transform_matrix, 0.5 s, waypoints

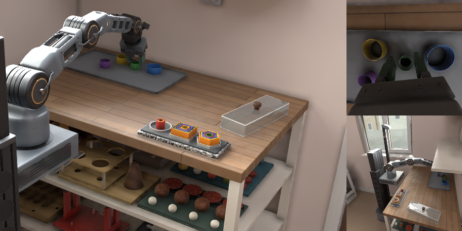R 780 73 48, 46 10 -88, 20 -98 0, 44. Base. Camera -1087 -1095 827, 80 42 -42, 49 -87 7
matrix: 0.865 0.198 0.461 0.780 0.173 -0.980 0.097 0.073 0.471 -0.004 -0.882 0.048; gripper: 0.044
base: 0.000 0.000 0.000

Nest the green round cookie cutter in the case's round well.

matrix: 0.867 0.199 0.458 0.780 0.174 -0.980 0.096 0.073 0.468 -0.003 -0.884 0.036; gripper: 0.036
